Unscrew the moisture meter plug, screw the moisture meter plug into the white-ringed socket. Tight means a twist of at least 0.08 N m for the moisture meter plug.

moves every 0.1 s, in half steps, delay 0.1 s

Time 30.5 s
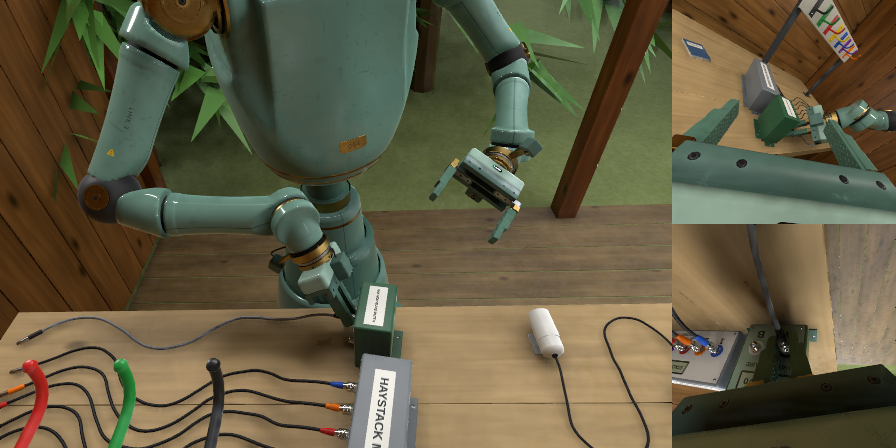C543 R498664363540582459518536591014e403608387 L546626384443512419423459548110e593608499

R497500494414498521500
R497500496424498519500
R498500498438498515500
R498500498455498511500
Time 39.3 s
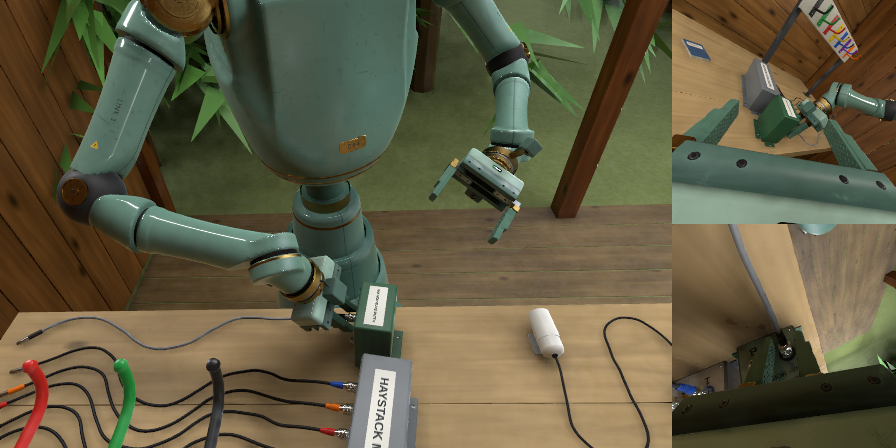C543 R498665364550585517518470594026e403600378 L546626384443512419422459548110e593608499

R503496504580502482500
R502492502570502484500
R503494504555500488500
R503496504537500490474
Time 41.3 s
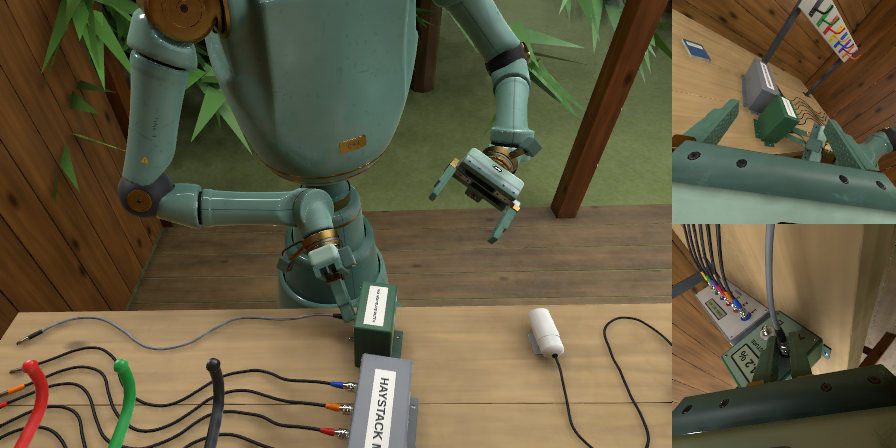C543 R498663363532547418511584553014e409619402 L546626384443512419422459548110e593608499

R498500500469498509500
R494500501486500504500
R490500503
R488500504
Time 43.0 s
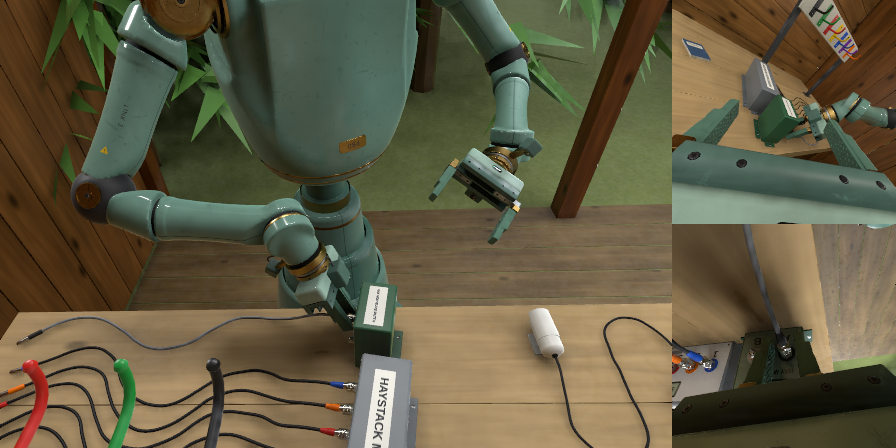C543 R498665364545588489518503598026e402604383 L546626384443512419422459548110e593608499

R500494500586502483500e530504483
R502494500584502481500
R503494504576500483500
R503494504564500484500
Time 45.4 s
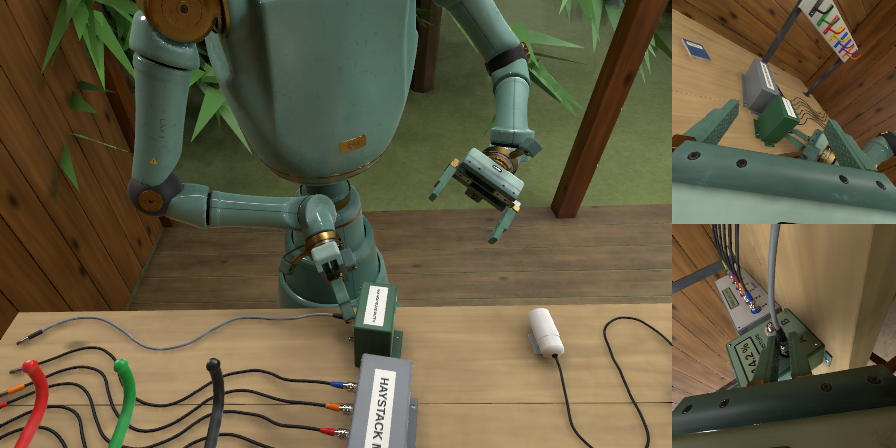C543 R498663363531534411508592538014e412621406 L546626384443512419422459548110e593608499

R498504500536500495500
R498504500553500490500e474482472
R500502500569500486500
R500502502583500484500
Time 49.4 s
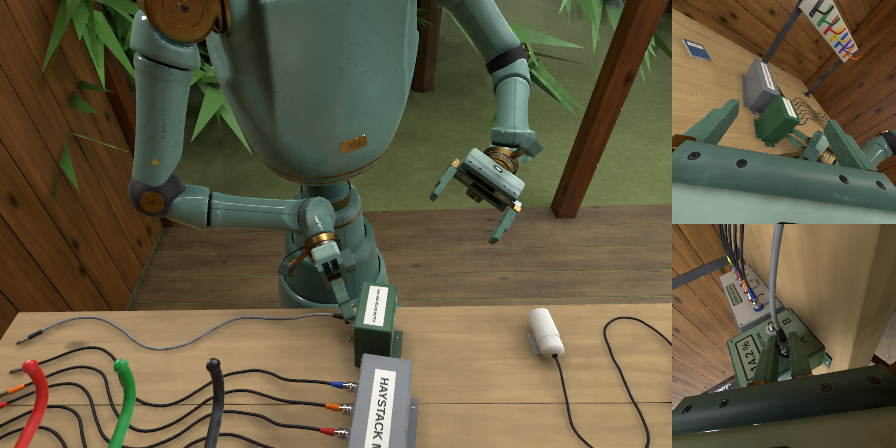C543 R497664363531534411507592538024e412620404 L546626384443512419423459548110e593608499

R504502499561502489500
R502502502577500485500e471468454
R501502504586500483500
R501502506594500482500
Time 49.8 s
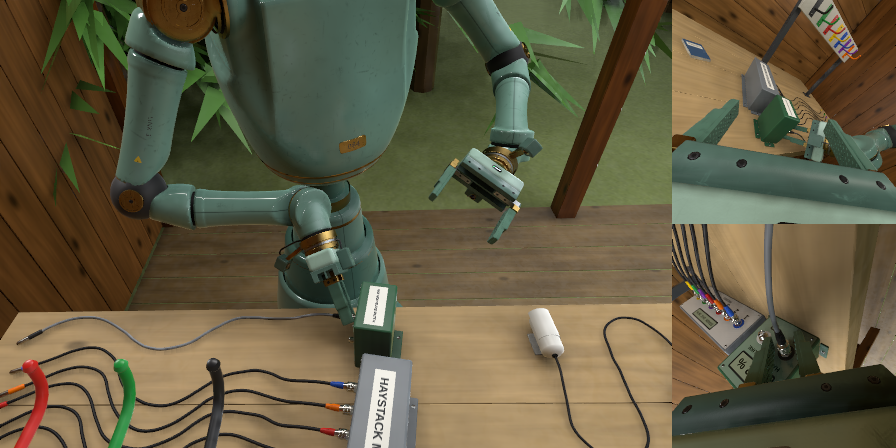C543 R497664363535566433514567573026e407616398 L546626384443512419423459548110e593608499

R503500508598500479500
R501496506594500480500
R500496502588502483500
R500496500584502483500
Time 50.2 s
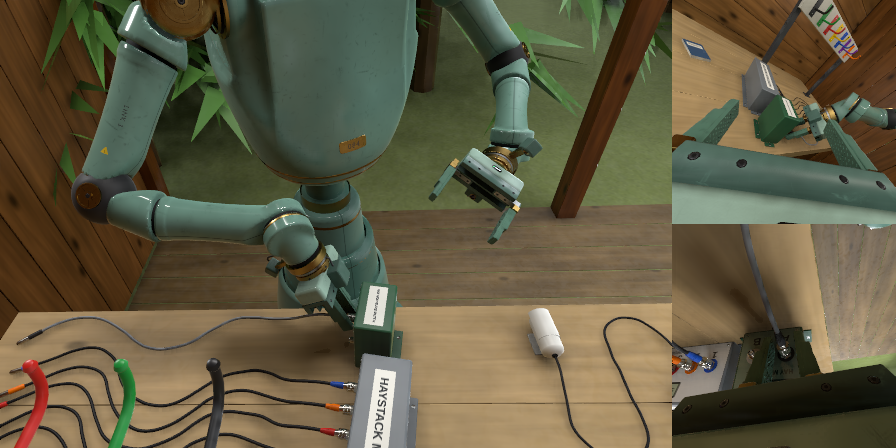C543 R498665364546588489518503598026e402604384 L546626384443512419422459548110e593608499

R500496500584502483500e529500479
R500494500583502484500
R503496504576500483500
R504494501564500484500
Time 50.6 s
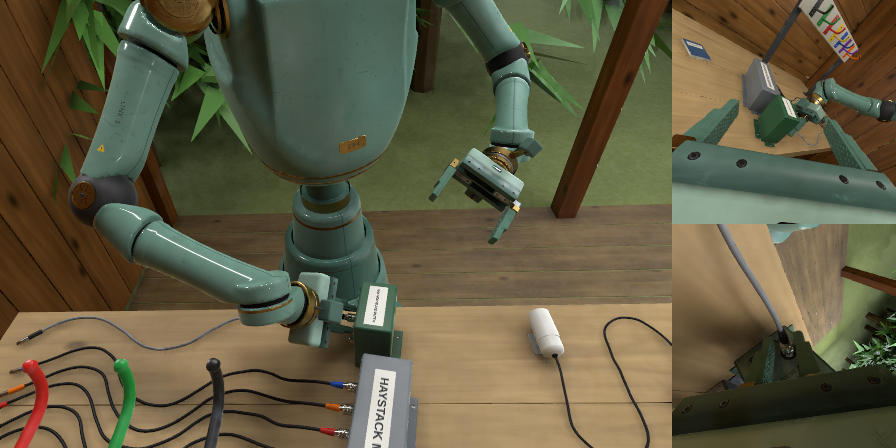C543 R497665365555573541516443580026e407603378 L546626384443512419422459548110e593608499

R503494504547500489500
R500496502527500494474
R500500500500500500500
R498504498475502508500
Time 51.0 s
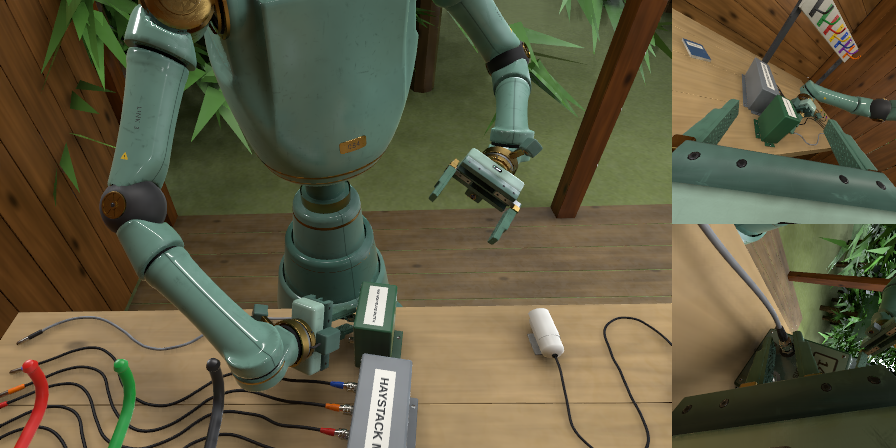C543 R498663365560548563509417555014e418605376 L546626384443512419422459548110e593608499

R498506498453502511500
R498506498438500515500
R495508497424498517500
R495508497417498516500e456492519
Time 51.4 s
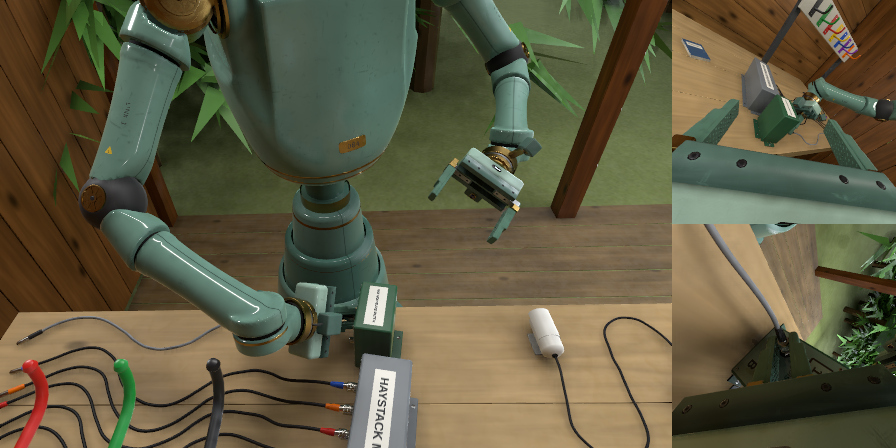C543 R498664365556570544516439577014e409602377 L546626384443512419422459548110e593608499

R495506497416498517500e472510530
R495506497416496517500
R497506496414496517500
R497504496412496519500
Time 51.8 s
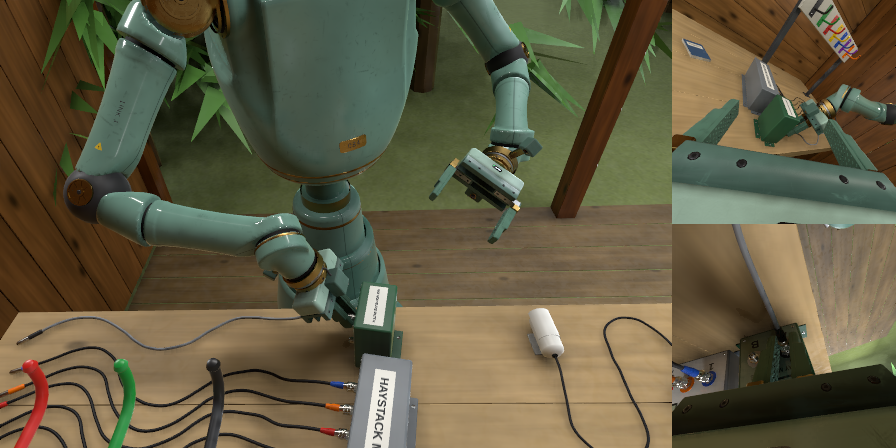C543 R498664364546588491520500598014e402604383 L546626384443512419422459548110e593608499

R497502494410498519500
R497502494410498519500
R497500496416498519500
R497500496428498517500e530528538
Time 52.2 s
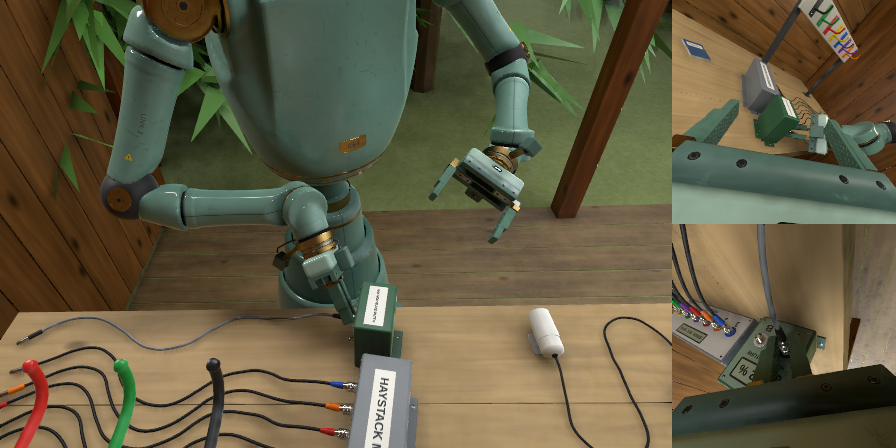C543 R498664363535567435516565575014e406616398 L546626384443512419422459548110e593608499

R500498498445498514500
R500500500461498510500
R496500501477498505500
R492500501490500503500
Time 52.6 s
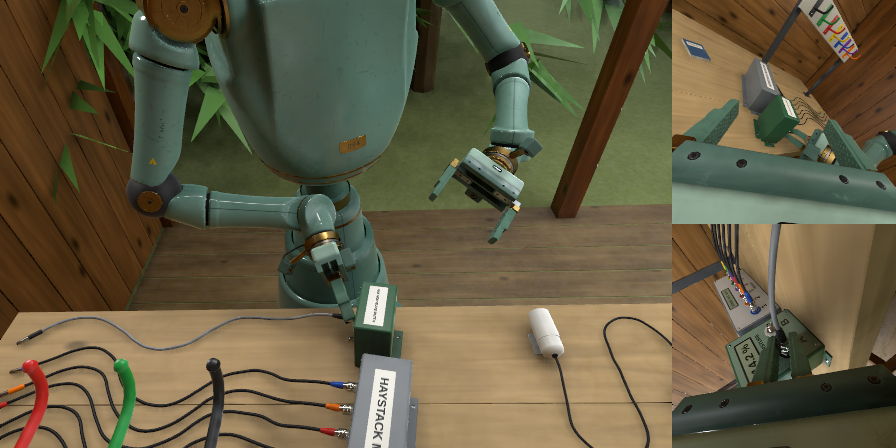C543 R497663363531535411508592539014e412621405 L546626384443512419422459548110e593608499

R488500502
hold
hold
hold
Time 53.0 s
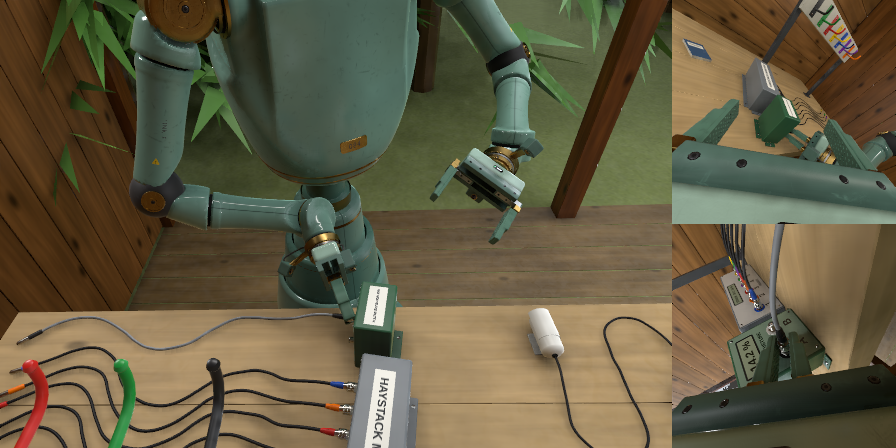C543 R497663362531532410506593535014e412621405 L546626384443512419422459548110e593608499

R496502501512502498512
R500502500526502496500
R502502500545500491500
R502502502561500487500e473478470
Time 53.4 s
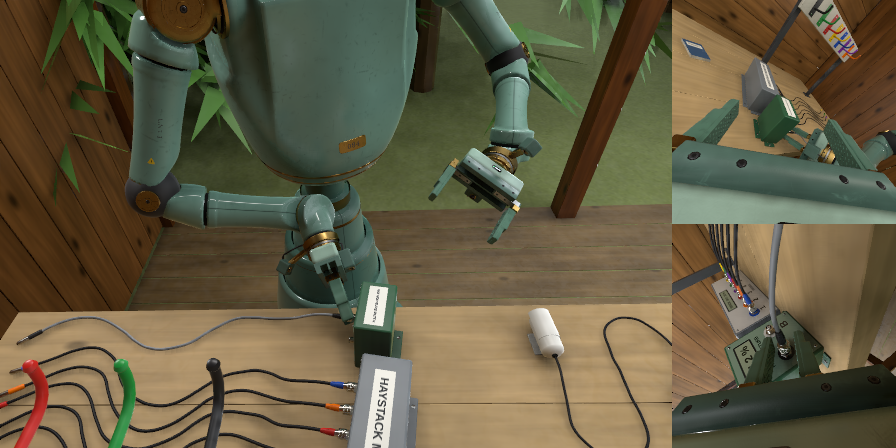C543 R497664362531543415508588547026e411620405 L546626384443512419423459548110e593608499

R503502504575502485500
R501502504586502483500e471460442
R501500506592500480500
R503500506594500480500
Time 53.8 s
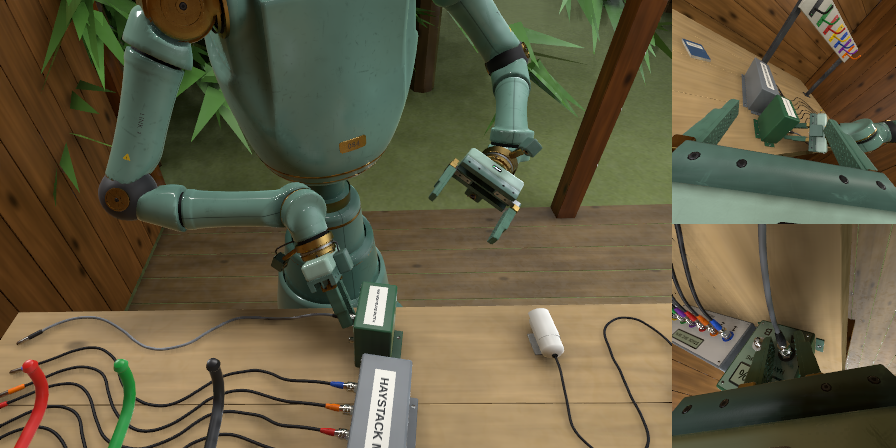C543 R497665363538579451517546587026e405614396 L546626384443512419422459548110e593608499

R503498506594500482500
R501496504592500482500
R500494502588502481500
R500494500588502481500
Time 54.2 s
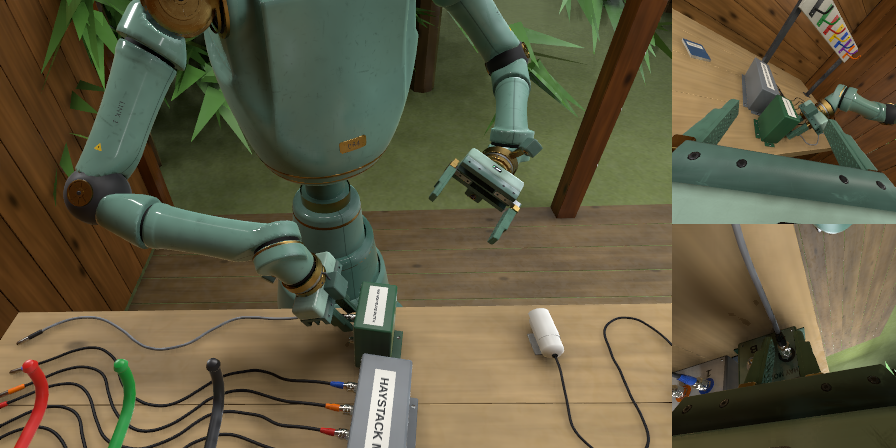C543 R498665365549587510518479596026e403603381 L546626384443512419422459548110e593608499

R500496500584502483500
R502494500577502485500
R502494502565500486500
R502496502547500489500
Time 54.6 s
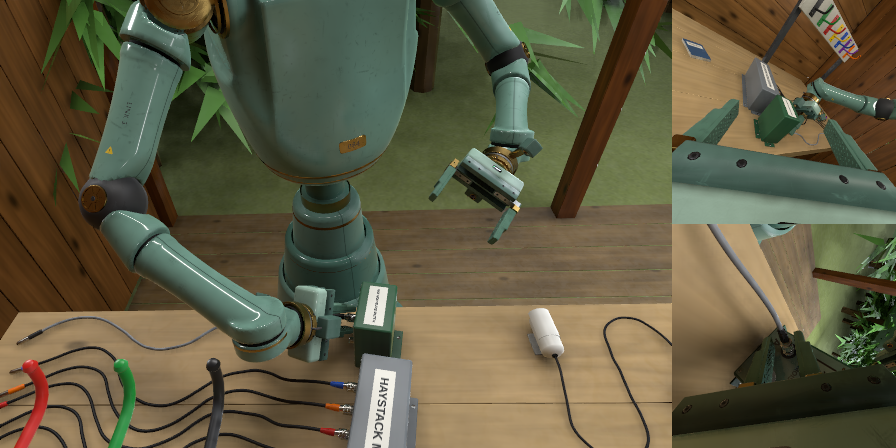C543 R498664365558560554513427567026e411602376 L546626384443512419422459548110e593608499

R502498502525500492474
R500500502498500500500
R498504500473502508500
R498506498451500511500
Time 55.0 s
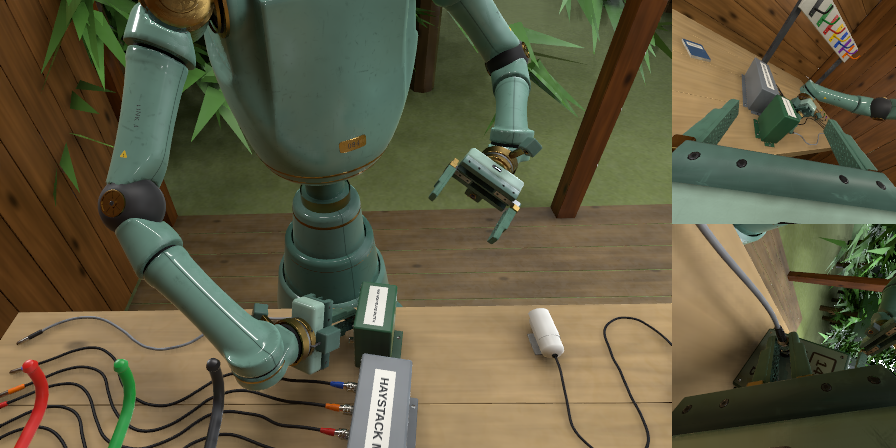C543 R498664365560552561511420558014e417604375 L546626384443512419422459548110e593608499

R496508499436500516500
R495508497424500517500
R495508497416498517500e456492517
R495506497416496517500e474510526
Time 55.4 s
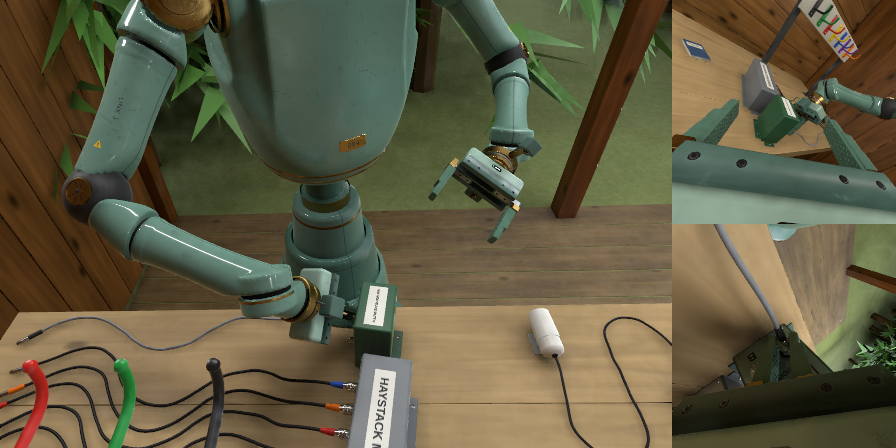C543 R498664365553581525518460590014e406600376 L546626384443512419422459548110e593608499

R495506497419496516500
R495506497416496517500
R497504496408496520500
R497502494406498520500
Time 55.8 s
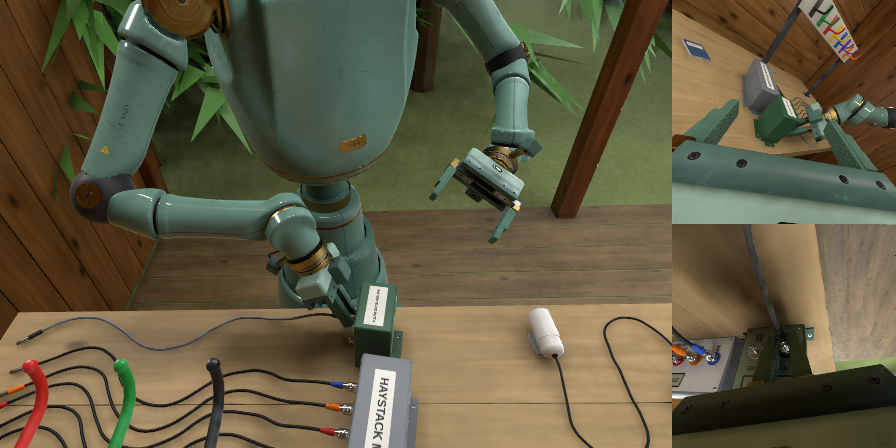C543 R498664364542585468519526595014e402605384 L546626384443512419423459548110e593608499

R497502494410498519500
R497500496418498518500
R497500496430498516500e530528538
R498500498445498514500
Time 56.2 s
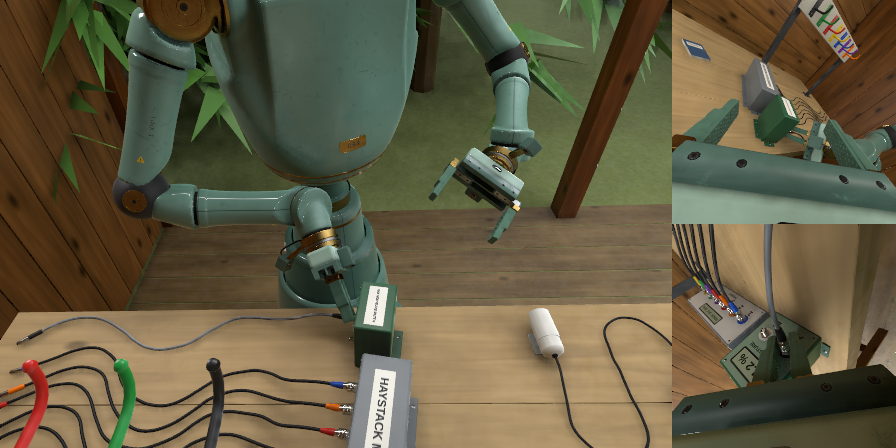C543 R498664363532552421512581557014e408617400 L546626384443512419422459548110e593608499

R498500498461500510500
R496500501479500505500
R490500501
R488500502
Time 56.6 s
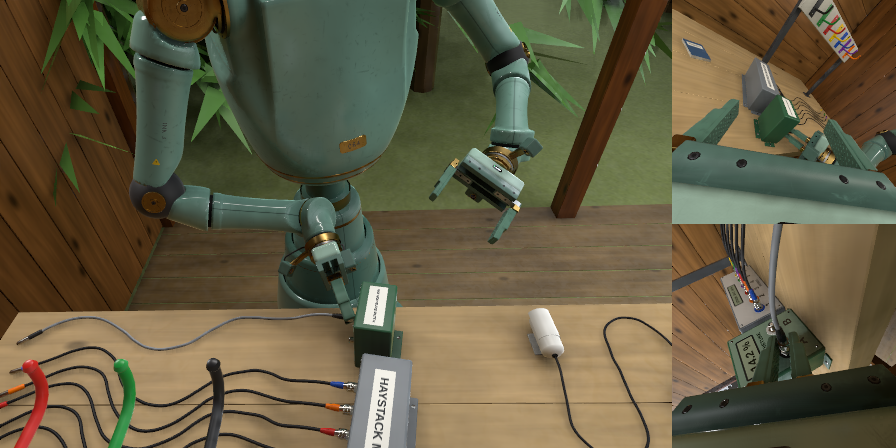C543 R497663363530532410507593535014e413620404 L546626384443512419422459548110e593608499

hold
hold
R494502501510502499512
R498502500526502496500
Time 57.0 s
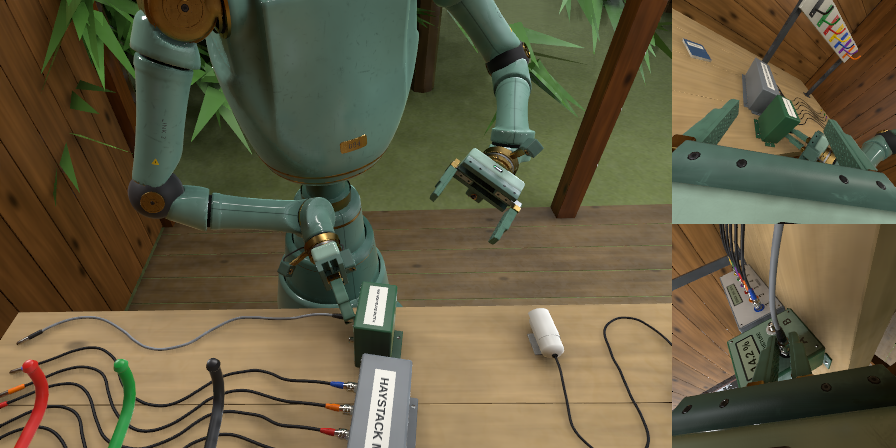C543 R497663363531533411507593536014e412620404 L546626384443512419422459548110e593608499

R502502500545502491500e481486479
R504502501561500487500
R502502502575500485500
R501502504586500483500e469456442
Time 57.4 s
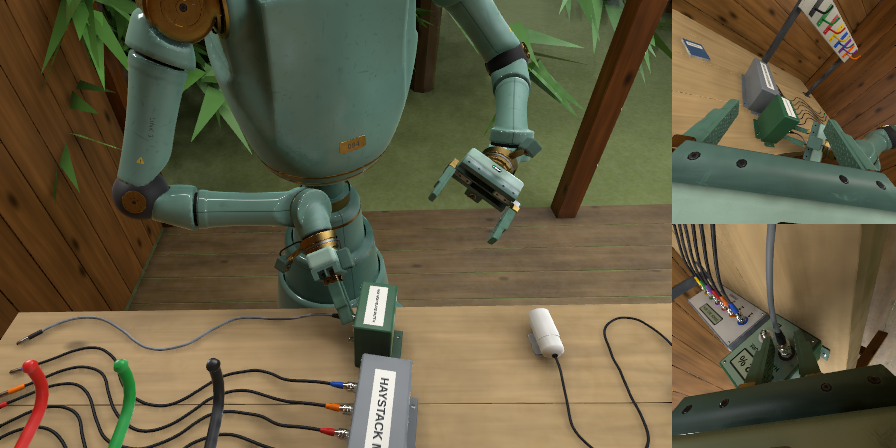C543 R497664363534561428513573567026e408617400 L546626384443512419423459548110e593608499

R501502506594500482500
R501500506598500481500
R501498506594500480500
R501494504588502481500
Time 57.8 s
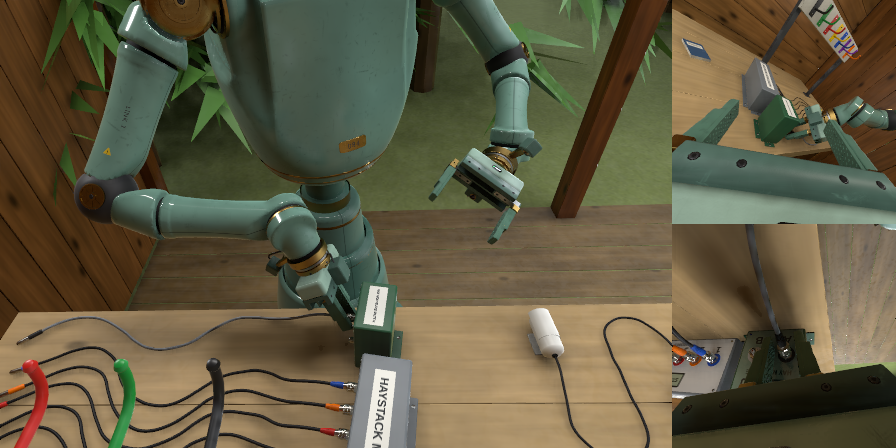C543 R497665364544588482518511598026e403607386 L546626384443512419422459548110e593608499

R500496502586502483500
R502496500584502483500e530502481
R502494500583502484500
R501496504576500483500
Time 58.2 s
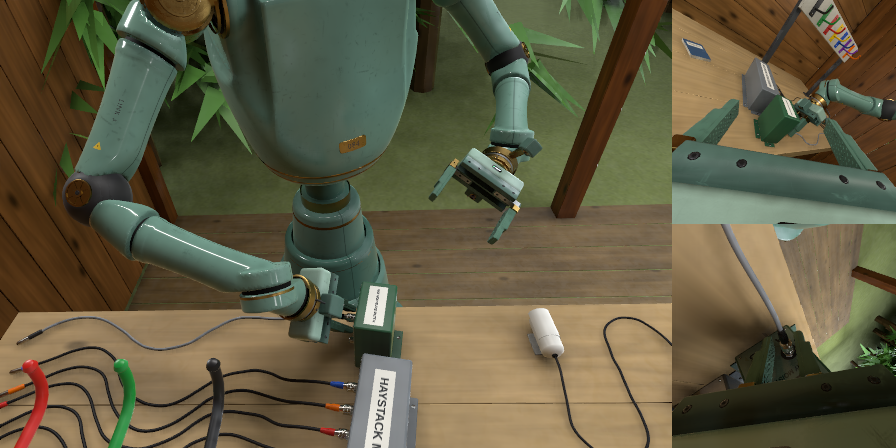C543 R497665365554576535517449584026e405601378 L546626384443512419422459548110e593608499

R502494502564500484500
R505494503547500489500
R502496502527500494474
R500500502502500500500
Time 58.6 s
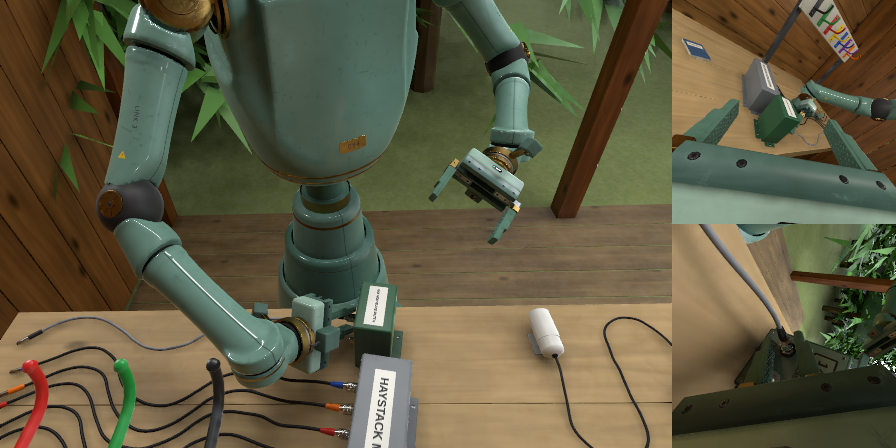C543 R498664365560550562510418556026e416605376 L546626384443512419422459548110e593608499

R500502502477500505500
R498506498453500511500
R496508499438500515500
R496508499424500517500
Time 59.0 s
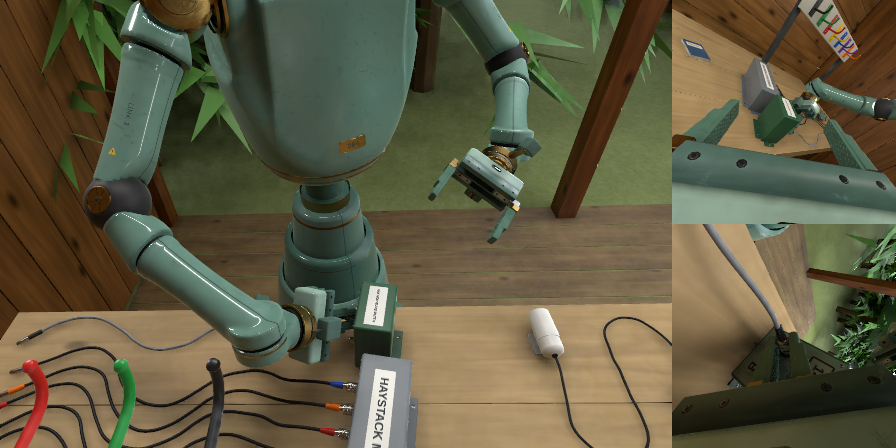C543 R498664365557565549514433573014e412603376 L546626384443512419422459548110e593608499

R495508497416498517500e452490517
R495506497417496516500e472508526
R496506499419496516500
R495506497416496517500
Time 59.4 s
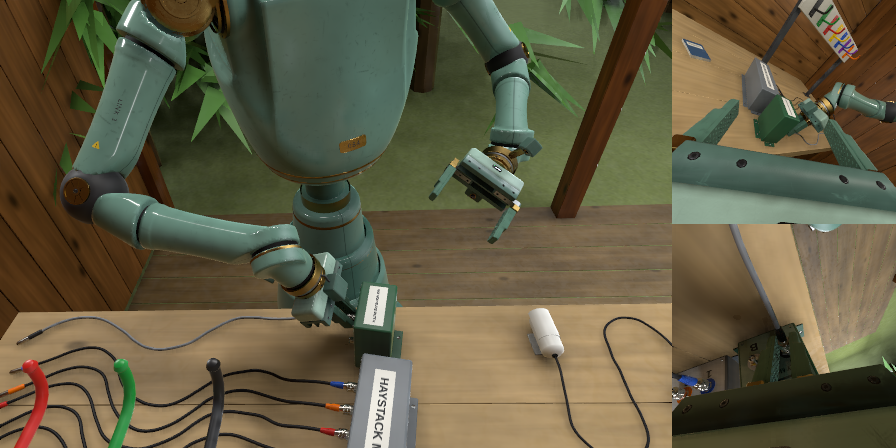C543 R498664364547588500519490598014e403601380 L546626384443512419422459548110e593608499

R497504496410496517500
R497502494406498520500
R497500494408500520500
R499500496414500517500
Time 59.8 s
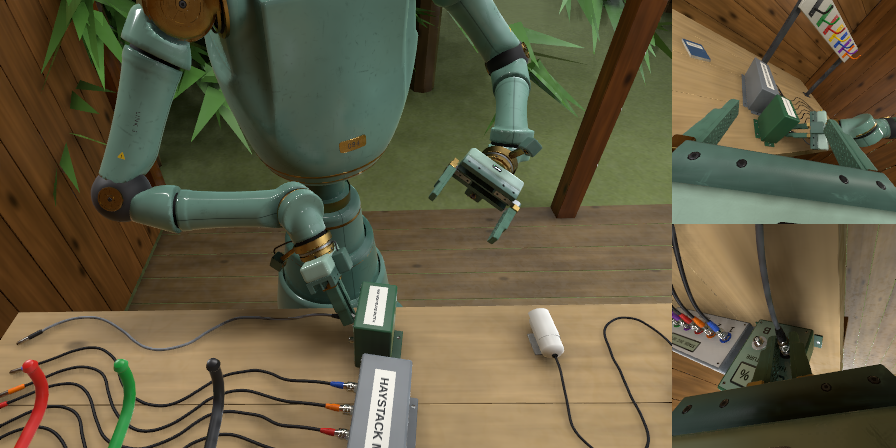C543 R497664363537573443515556582014e404612393 L546626384443512419422459548110e593608499

R499498496421500516500e533532544
R500498498437500511500
R502498498457500508500
R498500500475500506500
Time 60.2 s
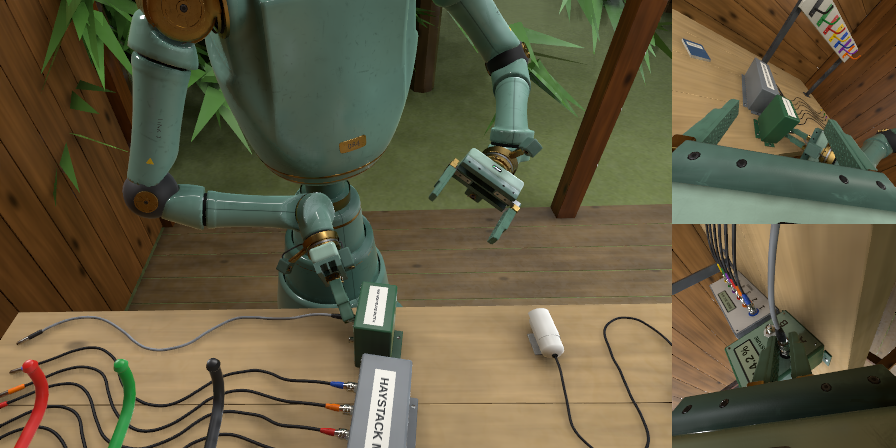C543 R497663363531538413508590542014e411619403 L546626384443512419422459548110e593608499

R494500501
R492500501
hold
hold
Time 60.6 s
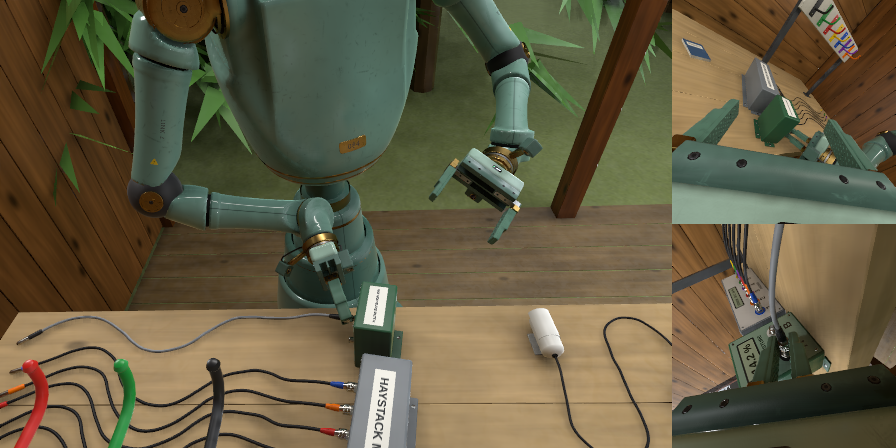C543 R496663363530532410506593535014e412620405 L546626384443512419422459548110e593608499

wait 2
R498500502
hold
R494498501
R492498501
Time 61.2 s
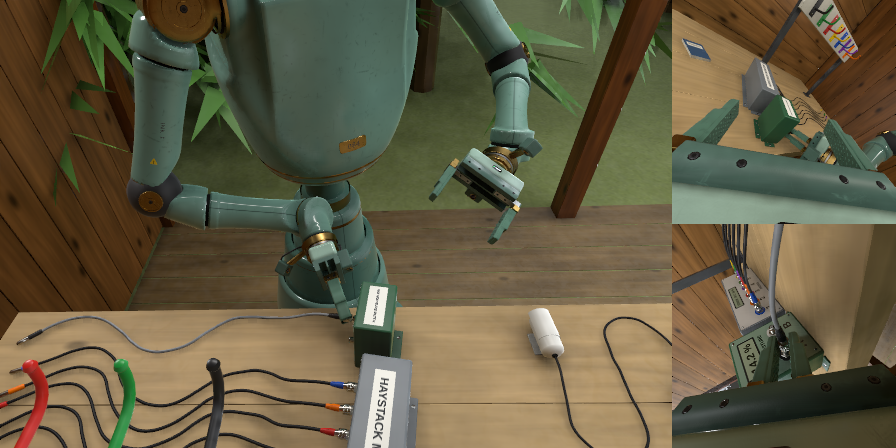C543 R496663363530532410506593535014e412620405 L546626384443512419422459548110e593608499

R492500497
R493500491
R493498481
R492498473
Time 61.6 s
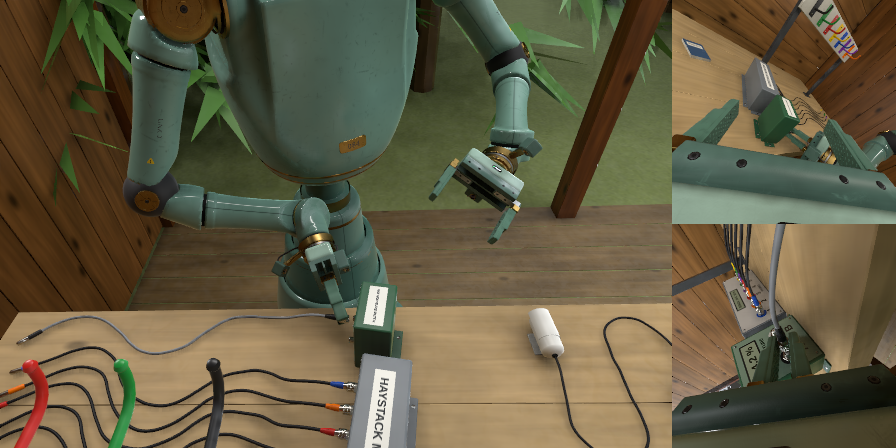C543 R494663362530532410506593535014e410620404 L546626384443512419422459548110e593608499

R493500469
R493500469
R496498472
R499498478
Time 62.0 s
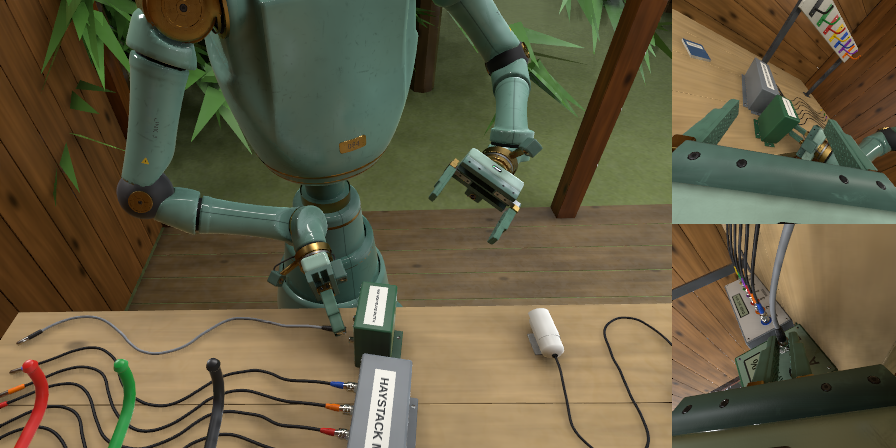C543 R493663356530532410506593535014e409618401 L546626384443512419422459548110e593608499

R502498486
hold
R502500498
hold
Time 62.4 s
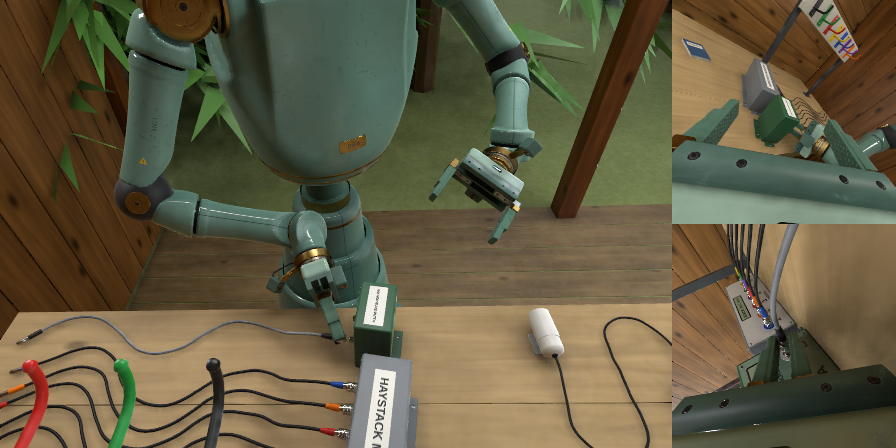C543 R493663352530532410506593535014e409617400 L546626384443512419422459548110e593608499

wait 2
R502498500
R504498499
R506498499
R508500499
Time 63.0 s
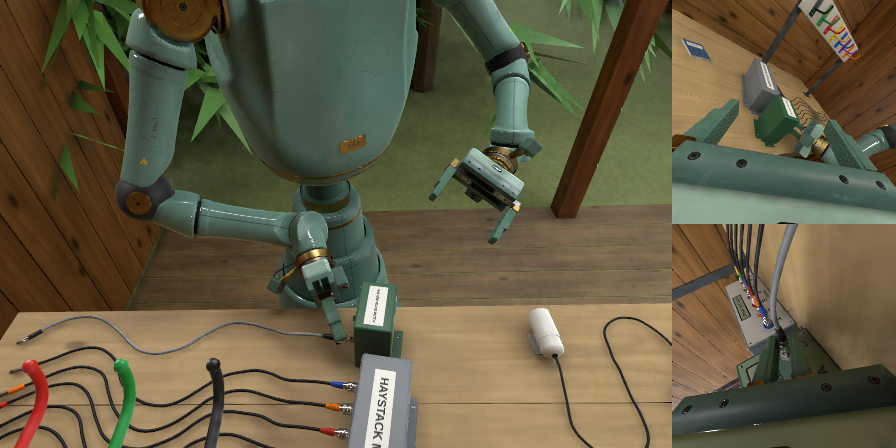C543 R493663352530532410506593535014e410618399 L546626384443512419422459548110e593608499

R508500499
R508500499
hold
hold
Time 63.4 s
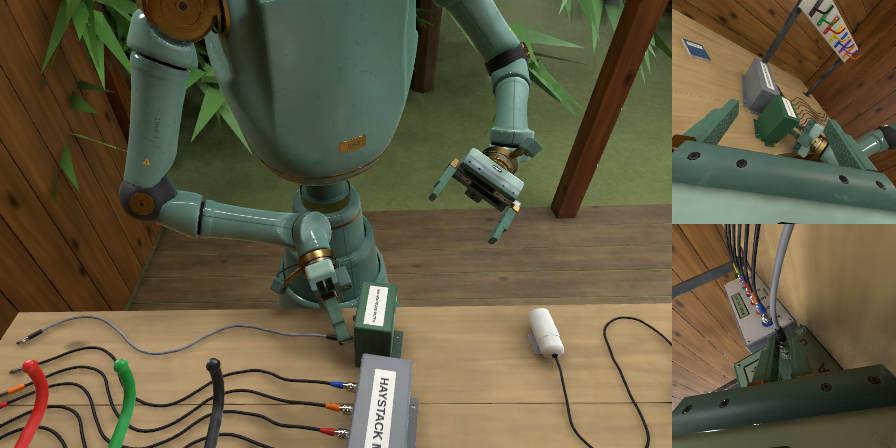C543 R495663352530532410506593535014e411618399 L546626384443512419422459548110e593608499

hold
R502500500508500497500
R504502499519500495500
R504502499535500493500e487484478
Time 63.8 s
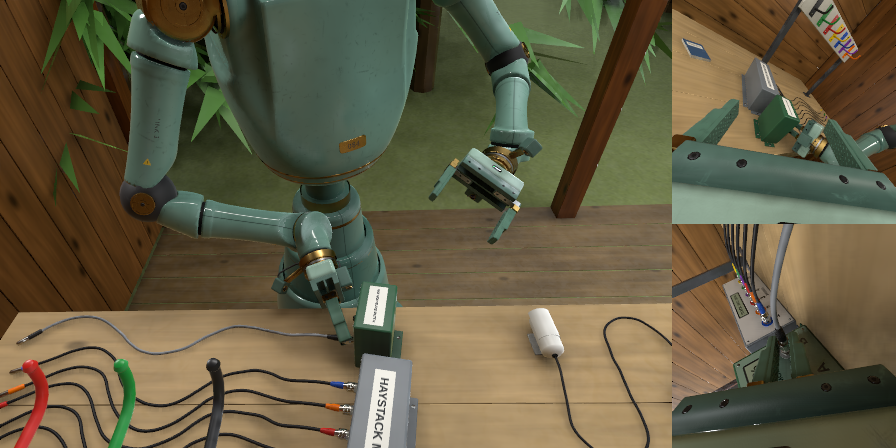C543 R495663352530534411507593537014e411618399 L546626384443512419422459548110e593608499

R504504499547500491500
R504504499557500488500
R504504501567500486500
R504506501577500485500e477454441
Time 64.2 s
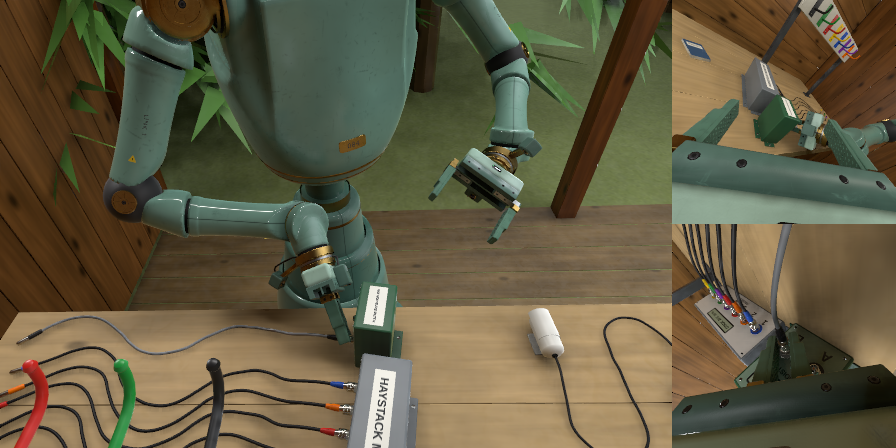C543 R495664352533560427512574566014e407614394 L546626384443512419422459548110e593608499

R504504501580502482500
R503504504582502482500
R503504504582502482500
R503504504581504484500
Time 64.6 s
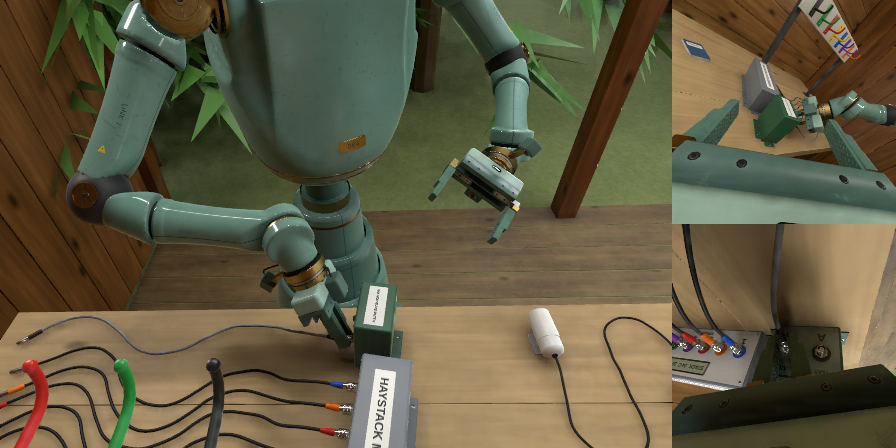C543 R496664353542587473517522596014e403602380 L546626384443512419422459548110e593608499

R502502502579504484500
R502502502575504485500
R502500502571506487500
R504500499561504489500
